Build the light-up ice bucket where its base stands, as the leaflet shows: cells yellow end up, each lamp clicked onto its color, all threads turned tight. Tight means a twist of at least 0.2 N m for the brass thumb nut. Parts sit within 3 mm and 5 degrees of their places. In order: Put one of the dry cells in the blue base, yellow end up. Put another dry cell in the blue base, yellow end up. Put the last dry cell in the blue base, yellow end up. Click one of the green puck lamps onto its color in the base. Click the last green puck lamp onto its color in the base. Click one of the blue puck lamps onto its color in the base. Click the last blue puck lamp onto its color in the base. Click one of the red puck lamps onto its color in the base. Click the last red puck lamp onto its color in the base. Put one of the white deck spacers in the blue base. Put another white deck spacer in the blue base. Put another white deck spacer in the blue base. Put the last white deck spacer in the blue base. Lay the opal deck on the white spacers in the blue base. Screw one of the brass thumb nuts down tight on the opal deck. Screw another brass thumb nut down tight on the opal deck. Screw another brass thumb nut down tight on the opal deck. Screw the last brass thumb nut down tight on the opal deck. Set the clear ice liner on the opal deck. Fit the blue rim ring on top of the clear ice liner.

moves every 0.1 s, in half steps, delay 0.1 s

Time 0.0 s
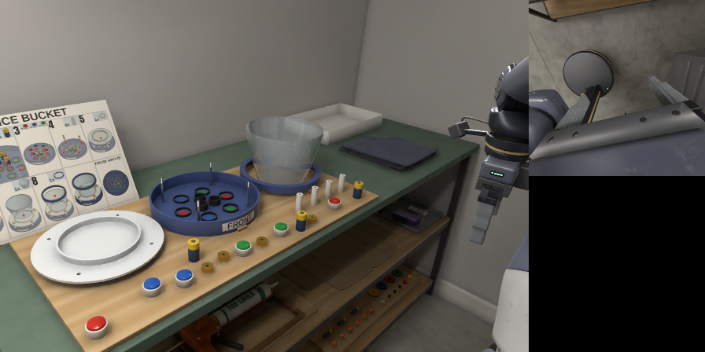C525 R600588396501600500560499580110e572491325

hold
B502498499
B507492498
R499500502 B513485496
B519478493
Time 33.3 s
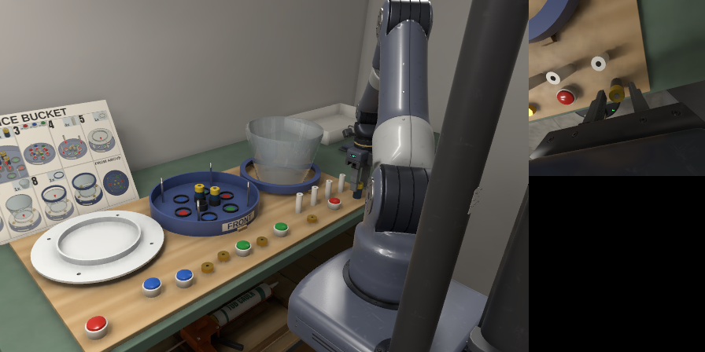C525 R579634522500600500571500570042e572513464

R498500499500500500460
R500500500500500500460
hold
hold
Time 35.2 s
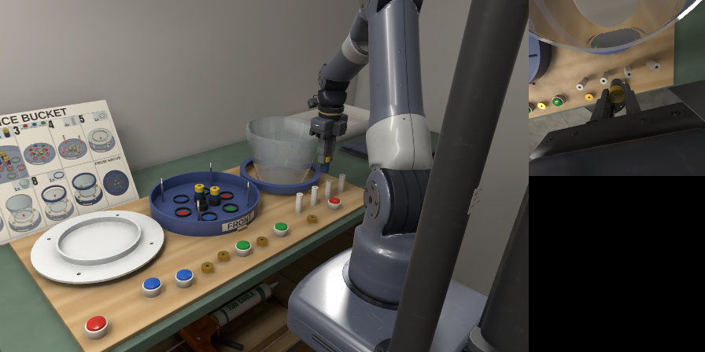C525 R547610513501600500569499572025e557500447

R396494470
R398496472500498500500
R396496470502498501500
R396494470500496503500
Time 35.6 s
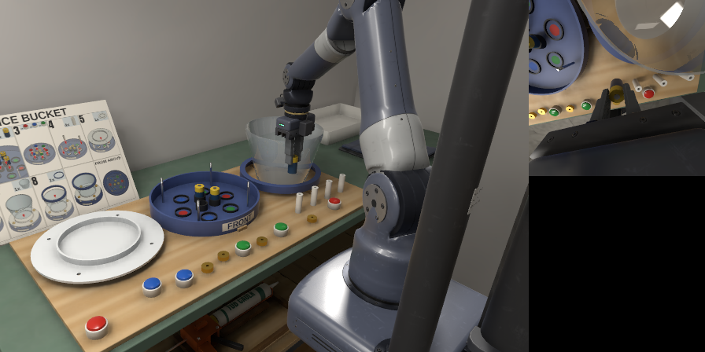C525 R524609507501600500568499573025e548500443

R398494472499496502500
R396494470
R398494472500498500500
R400494473500496503500
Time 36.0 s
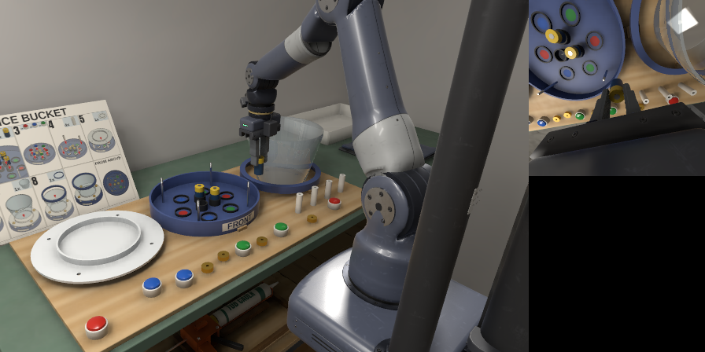C525 R497608500501600500566499575025e535502441

R397494473500496503500
R398500472
R408524475500498500500
R422550477
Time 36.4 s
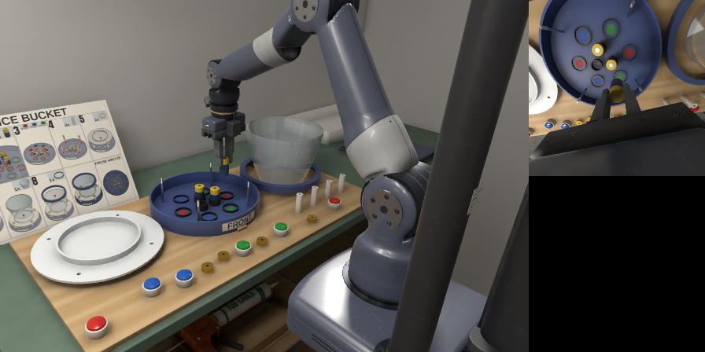C525 R477608495500600500565499576025e527506441

R450568486
R479572494
R497558498500498503500
R503536500
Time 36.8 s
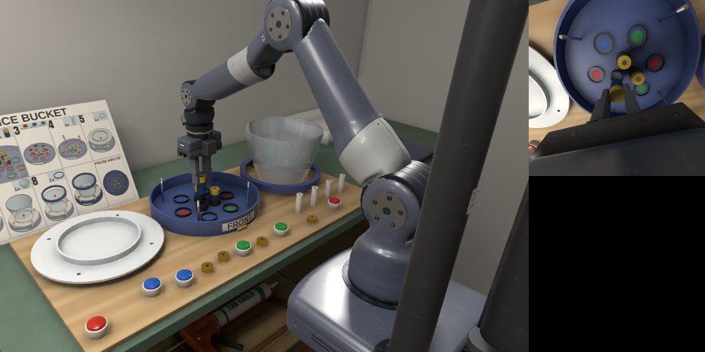C525 R465621492501600500564499577025e516514444

R504514501
hold
hold
hold
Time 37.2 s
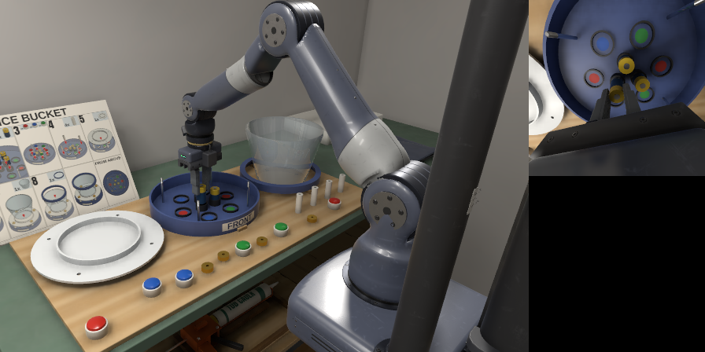C525 R465627492500600500563500577025e515516446

hold
hold
hold
hold
hold
hold
R503496500
hold
R503498500
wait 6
R503500500
R503500500498500499500
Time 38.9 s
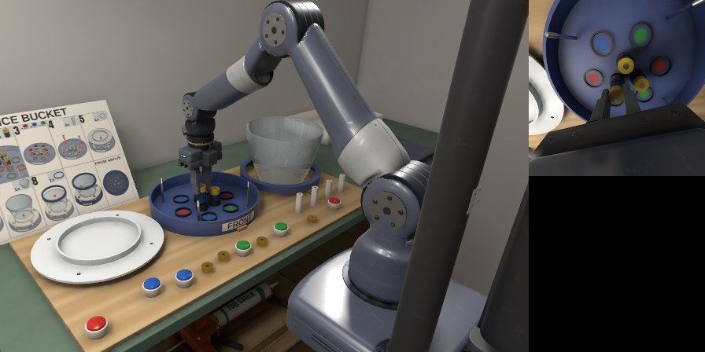C525 R465627492500600500563500577025e515516446

hold
R501500498
R501504498
R501508498
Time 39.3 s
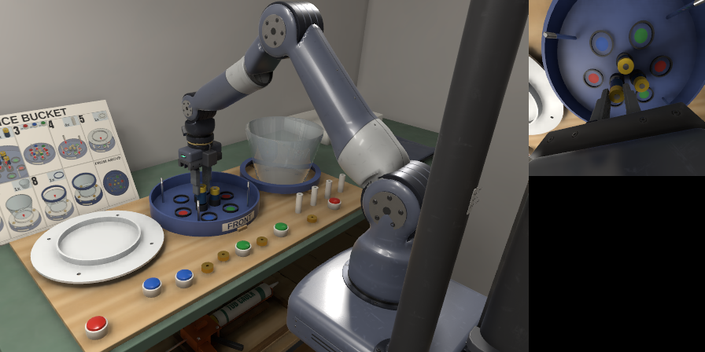C525 R465627492501600499563500577025e515517446

R503510500
R503512500
R503516500
R503498500
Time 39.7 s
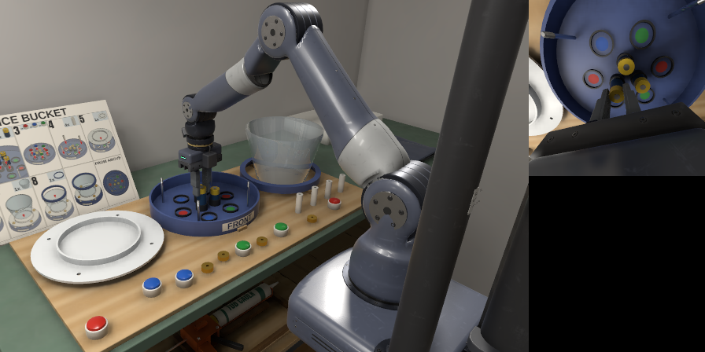C525 R465628492500600499563501577025e515517447

hold
hold
hold
R501498498
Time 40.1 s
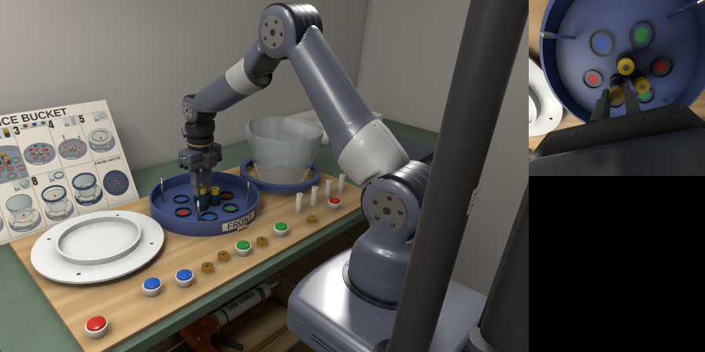C525 R465628492501600500563500577025e515517446

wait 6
R501496498500500503500
hold
R503500500
R503506500
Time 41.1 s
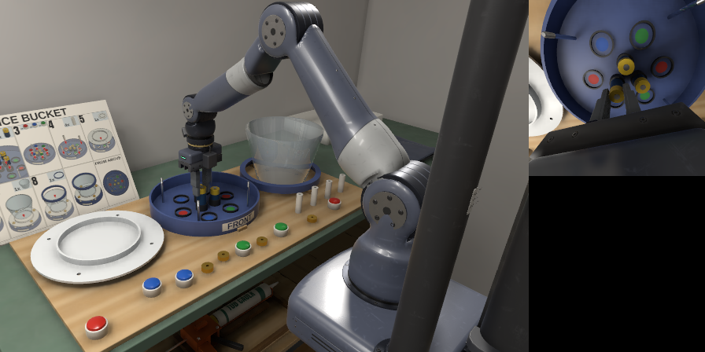C525 R465628492500600500563500577025e515517446

R503512500
R503516500
R503498500
hold
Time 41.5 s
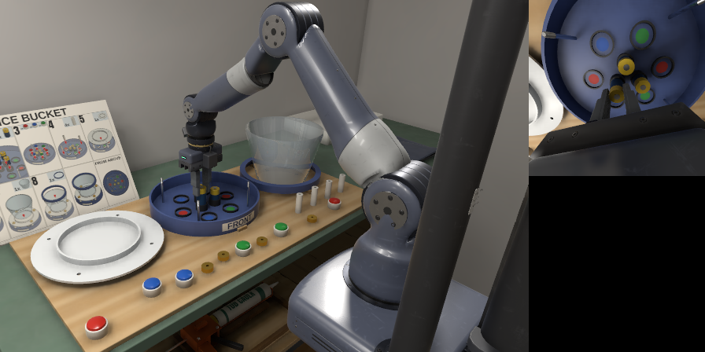C525 R465628492499600500563501578025e515517446

hold
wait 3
R501498498
R501502498
R501504498
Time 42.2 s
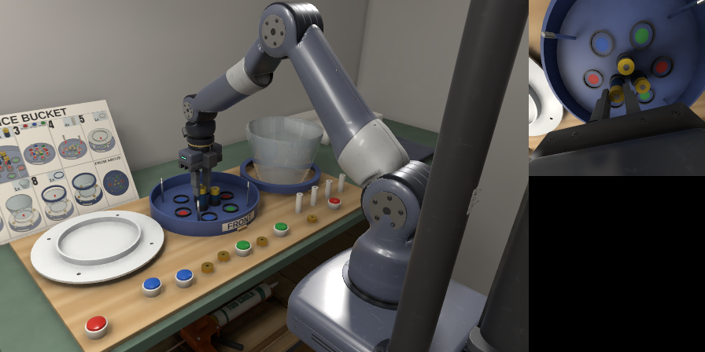C525 R465628492500600500563500577025e515517446

R503506500
R503506500
R501506498
R501504498
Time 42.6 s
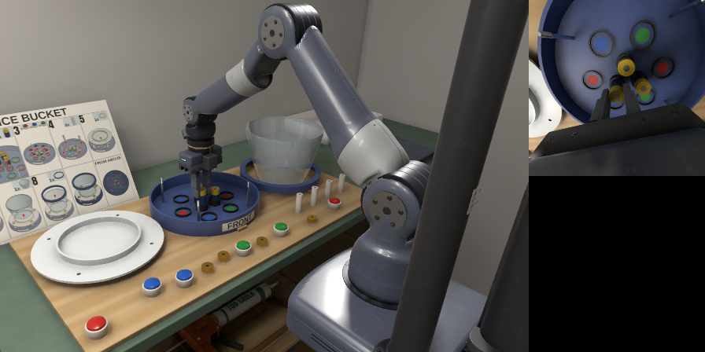C525 R465630492499600500563501577025e514518447

R501504498
R503506500
R501506498
R501504498
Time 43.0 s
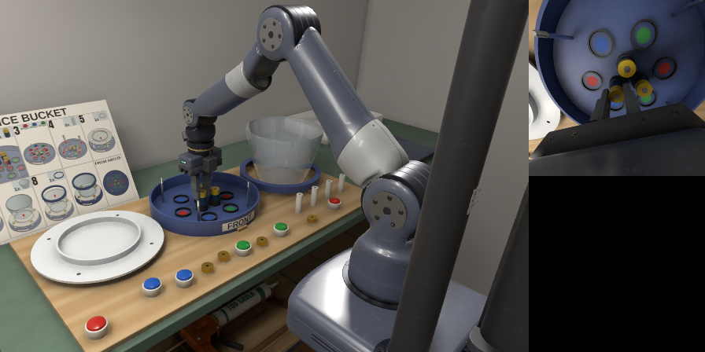C525 R465631492500600500563500577025e514518447

R501504498
R503506500
R503506500
R501506498
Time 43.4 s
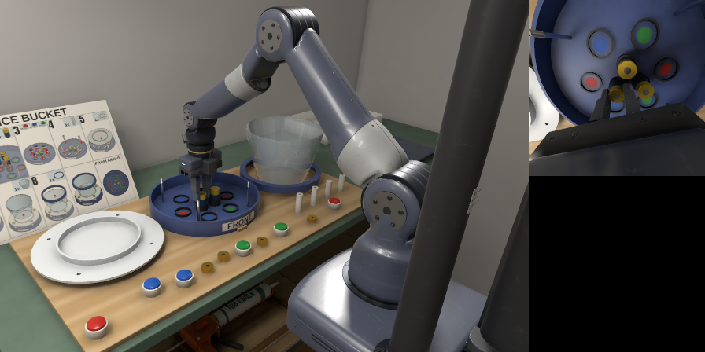C525 R465632492499600500563500577025e513519447

hold
hold
R503504500
hold
hold
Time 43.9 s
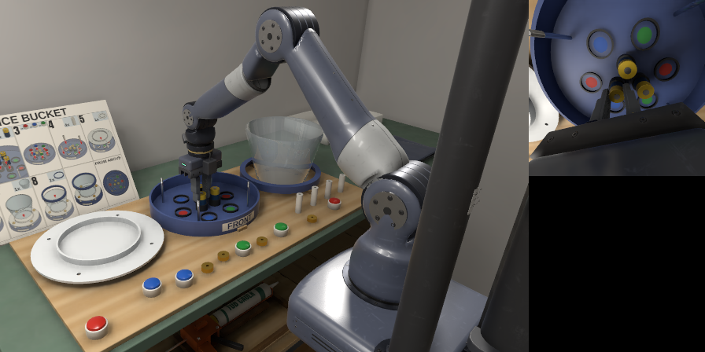C525 R465632492500600500563500577025e513519447

R503506500
R504506498
hold
R502504497
R501504496
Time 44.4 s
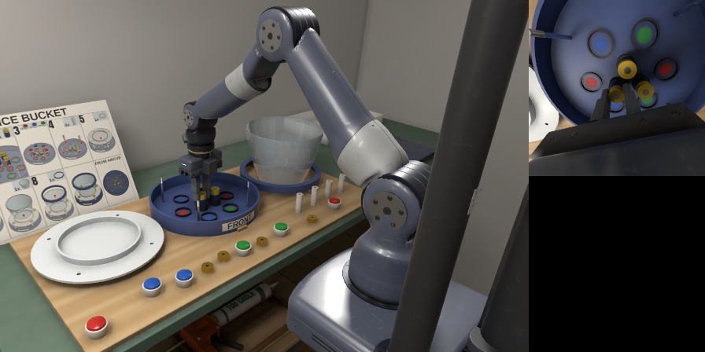C525 R465632492499600500563500577025e514519447

R500506497
hold
R500504500
hold
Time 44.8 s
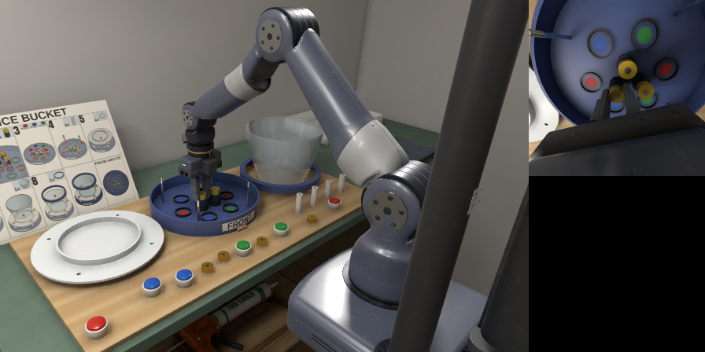C525 R465632492500600500563500577025e513519447

R499504502
R500506503
R502506504
R503504502
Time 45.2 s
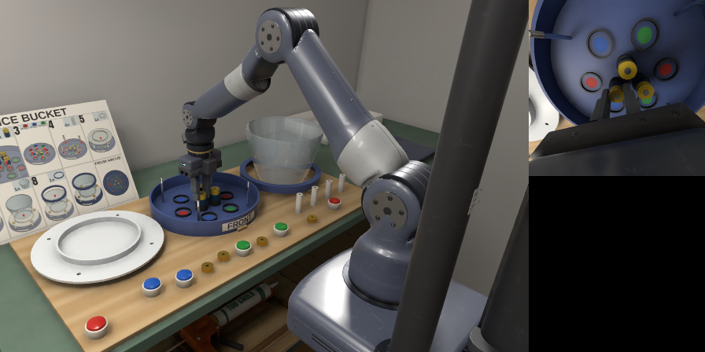C525 R465632492500600499563500577025e513519448

R505504504
hold
R506506502
R507506501
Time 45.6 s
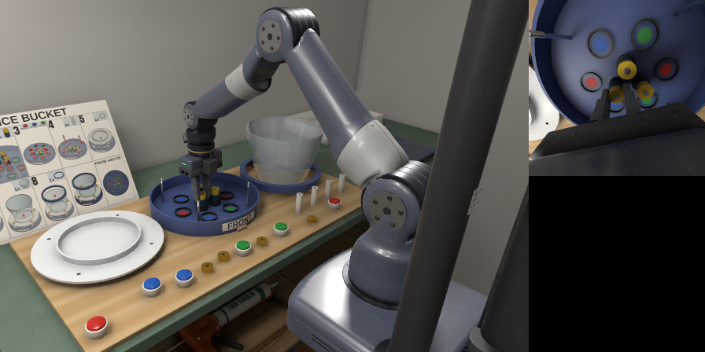C525 R465632492499600499563501578025e514519448

R508504499
hold
R508506496
R506506495
